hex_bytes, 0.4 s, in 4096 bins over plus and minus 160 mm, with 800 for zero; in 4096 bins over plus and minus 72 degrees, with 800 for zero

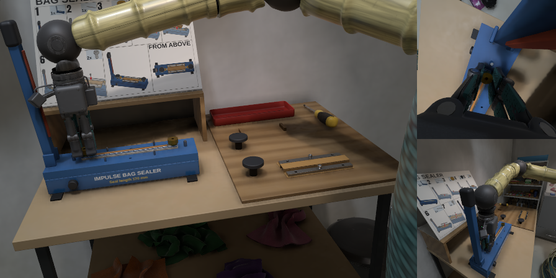R -307 342 801, 1 100 0, -24 0 97, 20. Base. Camera 435, -3 40 92, 100 7 0

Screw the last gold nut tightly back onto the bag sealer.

8027F68017FF7FECC7FFC800800800
